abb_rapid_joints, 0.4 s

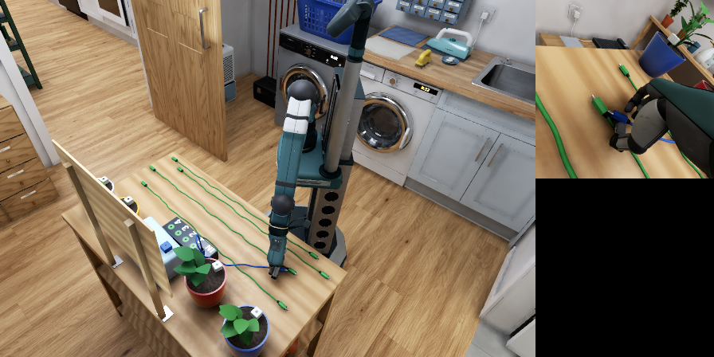R joints -81 35 106 2 9, 129 590 1, -9 2 -100, 26 96 0, 14, tips 17 27 107, 17 67 108, 6 44 74. Torso joints 517. Base. Camera 170 1245 1038, 1 -73 -69, -100 -6 4
MoveAbsJ [-81.4,34.6,106.1,2.0,8.5], vmax, fine, tool0;
g_MoveTo 13.6;
Set_thumb [17.4,26.5,106.8];
Set_index [17.3,66.7,107.5];
Set_middle [6.4,43.5,73.9];
Set_torso [516.5];
Set_base [0.0,0.0,0.0];

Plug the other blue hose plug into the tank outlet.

MoveAbsJ [-81.5,35.3,106.1,1.4,8.6], vmax, fine, tool0;
g_MoveTo 13.8;
Set_thumb [17.4,26.3,106.9];
Set_index [17.2,66.7,107.5];
Set_middle [6.4,43.5,74.3];
Set_base [0.1,0.0,0.0];
